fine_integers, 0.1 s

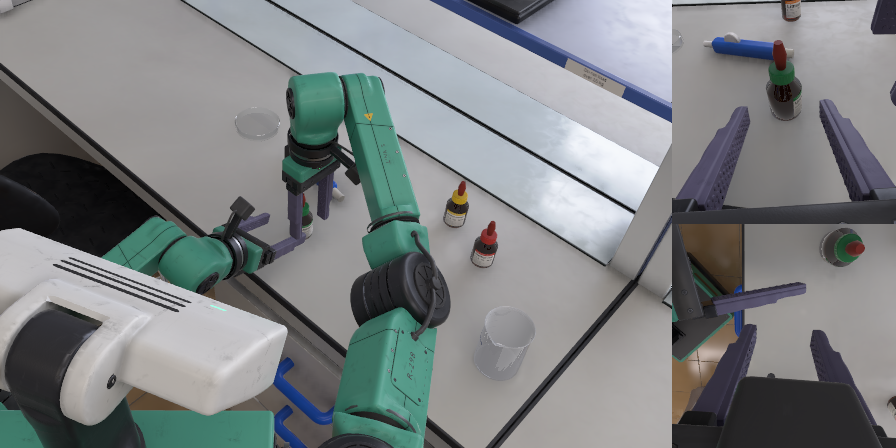R 573 -163 135, 0 0 -100, 71 -71 0, 48. L 621 -118 63, 74 -52 -44, -57 -82 0, 62. Camera -187 -139 949, 68 -6 -73, -3 -100 5
57291,-16348,13537,29027,12007,-29,4800,62067,-11835,6295,23118,-7312,14434,6200

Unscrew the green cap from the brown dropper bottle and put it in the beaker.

57307,-16341,13538,29030,12006,-33,4800,62345,-12050,5889,23114,-7309,14436,6200
